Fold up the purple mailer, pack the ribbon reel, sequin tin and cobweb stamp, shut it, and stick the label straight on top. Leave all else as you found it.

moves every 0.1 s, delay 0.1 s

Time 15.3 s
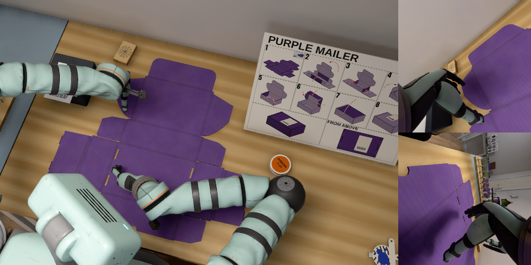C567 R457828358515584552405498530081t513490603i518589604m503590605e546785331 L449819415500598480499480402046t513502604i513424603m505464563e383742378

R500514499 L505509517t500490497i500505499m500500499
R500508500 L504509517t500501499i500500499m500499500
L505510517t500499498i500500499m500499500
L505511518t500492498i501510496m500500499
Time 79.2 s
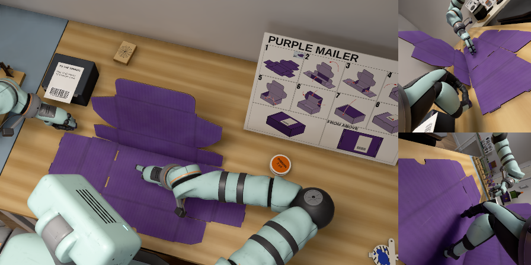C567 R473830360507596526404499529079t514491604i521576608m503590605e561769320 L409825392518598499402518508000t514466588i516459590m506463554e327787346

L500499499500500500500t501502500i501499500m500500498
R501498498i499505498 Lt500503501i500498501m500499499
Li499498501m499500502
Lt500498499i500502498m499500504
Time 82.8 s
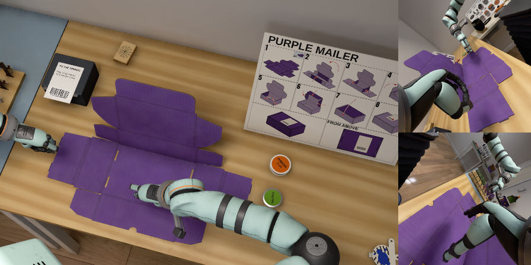C567 R470813341505598520404499529081t513489603i518586605m503590605e554753293 L403809371518598498402518506000t515468589i517457590m505463553e324773321

Lt503481487i503517485m500500501
Lt503484490i502513489m500500498
Lt503489493i503510492
Lt502493496i502506495m500500498
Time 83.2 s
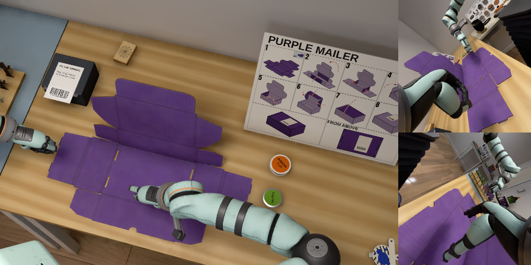C567 R470812339505598520404499529081t513489603i518586605m503590605e554753293 L403808369518598499402518506000t514466588i516459590m505463554e324773320

Lt501498498i501502498m500500498
Lt501502501i501498501
R499505508498500501500 L508502489500495500500t500505502i500495502
R499516524494500502500 L522508476500488500500t498514503i498484503m500501504
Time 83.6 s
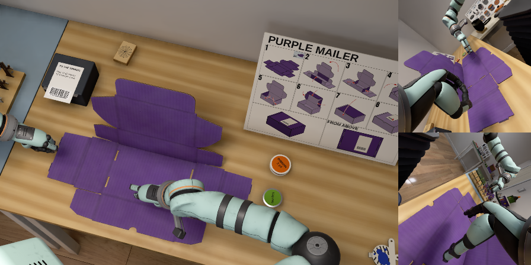C567 R470814342504598519404498529081t513489603i518586605m503590605e553754294 L404809368518598499402518503000t514468589i517456591m505463552e323774319

R498523534491500503500 L530511470501484500500t498521503i498475502m500501507
R498525538490501503500 L532512468501483499500t498519501i497476500
R499525534492501502500 L533512467500483499500t500514501i498485499m500500505e505519494
R499524528494500502500 L533512466500484499500t500506499i498494499m500500504e512529495
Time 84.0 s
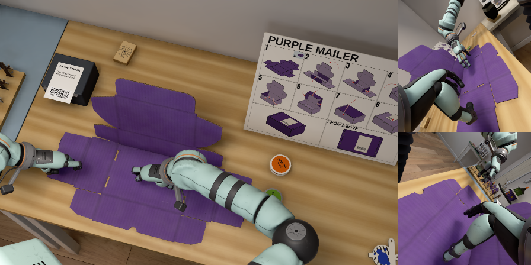C567 R469825357500600504404499529081t513489603i518586605m503590605e543761302 L418815355518598504404518478029t512489591i514431592m505464559e323778316

R499521517496500502500 L533511465501484499500i499499499e518539493
R499518506 L533511466501483499500e526547490
R500514500 L533511467501482499500i500501500e534551485
R501511499 L532512468501482499500i500501500e541552479
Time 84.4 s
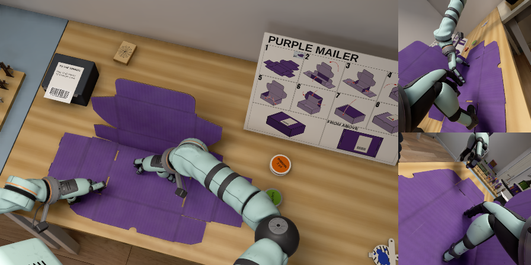C567 R468833362498600500404498529081t513489603i518586605m504590605e538768305 L431821342517598508412519457032t512491591i513430591m505464562e330792313

R501509498 L532513471500483500500t501500500e546549476
Rt500501500 L532516477499485501500t501499500i500501500e550543476
R501509499i500505498 L532519484498486503500e550534477
L532522489497487504500t500499500e549525480
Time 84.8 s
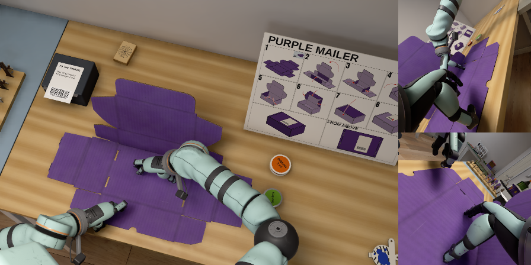C567 R468834362497600502405497530081t512488603i518586605m503590604e538769304 L445827330515598512425519436031t513491591i513431592m505464562e350814303

Ri500506498m500500502 L523516493497491503500e535514487
Rt500502501i500506498 L510506497499496502500
Ri500506498m500499502
R500509499t500502501i500501500 L499499501
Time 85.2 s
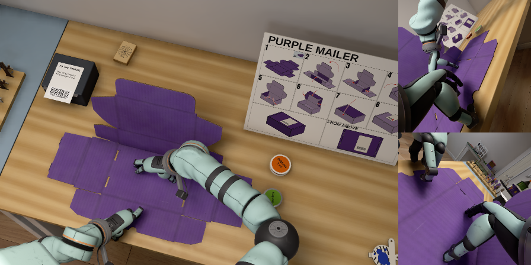C567 R469834362497600502405497530081t513489603i518591604m504590605e538769304 L453833328509599510433514427030t513490591i513431592m505464562e365821297

Ri500498501
Rm499499502
hold
L499499501
Rm499499502
Rt501503501 L499499501
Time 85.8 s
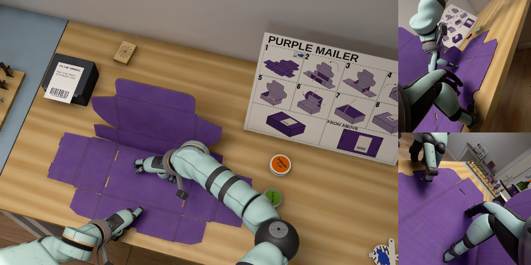C567 R469834362497600502405496530081t513489603i518590604m504590605e538769304 L453833328509599510432514428030t513490591i513431592m505464562e365821297

hold
hold
Le497497506
Le491487527
Rm499498502 Le488476546
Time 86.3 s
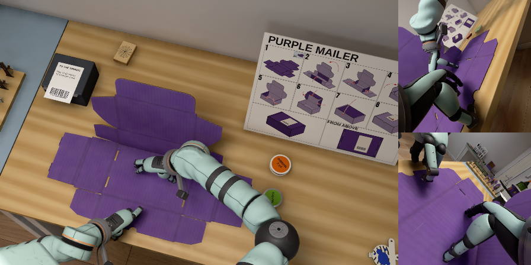C567 R469833362497600502405496529081t513489603i518589604m504590605e538769304 L453833328509599510432514428030t513490591i513431592m505464562e364820298

Le490469552
Le495465552
Le500461550
Rm498498501 Le505458547
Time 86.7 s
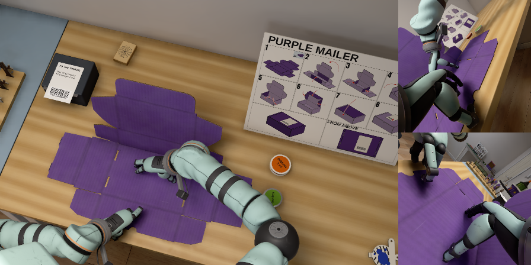C567 R469833362496600502404496529081t513489603i518589604m504590606e538769304 L453833328509599511432514428030t513490591i513431592m505464562e361808319

Le510455542
Rt500504501 Le514453538
Le519452534
Le522454529
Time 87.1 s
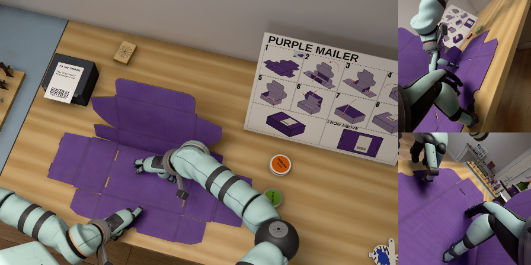C567 R468834362497600502404496529081t513489603i518589604m504590605e538769304 L453833328510599511432515428030t513490591i513431592m505464562e365788338

Le516469518
hold
Rt500505501
hold
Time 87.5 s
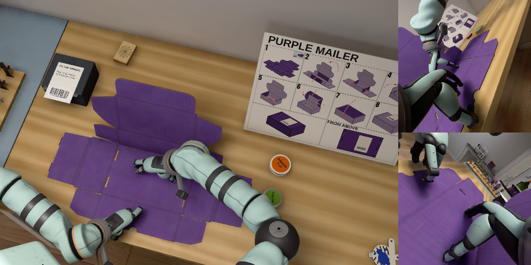C567 R469834362497600502404497529081t513489603i518589604m503590605e538769304 L453833328510599511432514428030t513490591i513431592m505464562e371776346

Rt500506501
L499500501
R500509499t501507501 L500504501
L500507501499500501500
Rt501505501 L500507501
